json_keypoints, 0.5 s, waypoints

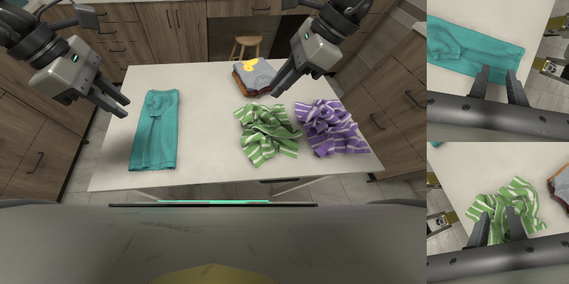R 386 -155 1023, 0 34 -94, 98 -16 -6, 29. L 326 207 1022, 0 -34 -94, -99 -16 6, 29. Base. Head 0 62. Camera 103 0 1268, 47 0 -88, 0 -100 0
{"right": {"points": [386.8, -195.3, 1136.0, 362.3, -150.7, 1024.6, 410.5, -158.7, 1021.5]}, "left": {"points": [325.3, 248.2, 1134.3, 301.7, 203.2, 1022.9, 349.6, 211.1, 1020.2]}, "base": [0.0, 0.0, 0.000], "head": [-0.001, 1.083]}

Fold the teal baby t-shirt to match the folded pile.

{"right": {"points": [344.2, -107.4, 1107.7, 318.9, -62.0, 996.8, 367.4, -68.1, 994.1]}, "left": {"points": [298.3, 261.2, 1106.6, 274.9, 215.4, 995.5, 323.0, 222.4, 993.1]}}
